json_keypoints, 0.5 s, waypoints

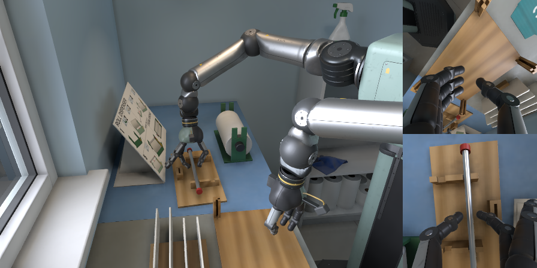R 372 -593 58, 17 27 -95, 84 -54 0, 24, tips 0 -22 145, 23 100 132, 0 20 146, -23 99 133. L 471 -137 145, 0 -10 -99, 100 4 -1, 22, tips 0 21 145, 23 -19 146, 0 -19 147, -23 -19 147. Base. Camera 990 179 732, -57 -66 -48, -75 66 -3
{"right": {"points": [351.0, -625.7, 171.1, 353.1, -581.1, 57.5, 390.7, -604.9, 57.5], "thumb": [0.0, -22.1, 144.7], "index": [23.0, 99.8, 131.7], "middle": [0.0, 20.1, 146.4], "ring": [-23.0, 98.6, 132.7]}, "left": {"points": [471.4, -124.4, 264.2, 492.1, -135.7, 144.7, 449.8, -137.4, 145.0], "thumb": [0.0, 20.9, 144.7], "index": [23.0, -18.7, 146.4], "middle": [0.0, -19.2, 146.9], "ring": [-23.0, -18.6, 146.6]}, "base": [0.0, 0.0, 0.000]}

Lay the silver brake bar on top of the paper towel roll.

{"right": {"points": [350.1, -625.3, 155.9, 358.6, -584.7, 42.3, 384.0, -600.8, 42.4], "thumb": [0.0, -14.1, 145.0], "index": [23.0, 103.4, 128.2], "middle": [0.0, 12.5, 146.5], "ring": [-23.0, 102.5, 128.8]}, "left": {"points": [471.2, -124.2, 264.4, 492.0, -135.5, 144.9, 449.5, -137.2, 145.2], "thumb": [0.0, 20.2, 144.6], "index": [23.0, -18.6, 146.3], "middle": [0.0, -19.0, 146.8], "ring": [-23.0, -18.9, 146.6]}}
